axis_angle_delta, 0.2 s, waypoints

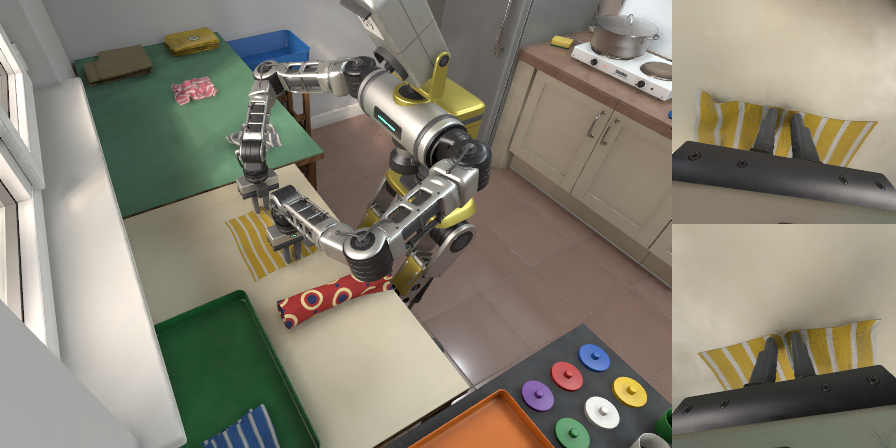R 392 -213 14, 1 0 -100, -100 -1 -1, 19. L 389 8 14, 0 1 -100, 100 2 0, 19. Base. Camera 645 728 919, -33 -61 -72, -88 47 0

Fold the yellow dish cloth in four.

right position: 0.0 0.2 -0.2; gripper: 1.5
left position: 0.0 0.2 -0.2; rotation: 0.69 0.71 0.11 0.3; gripper: 1.5
base: 0.0 0.0 0.0
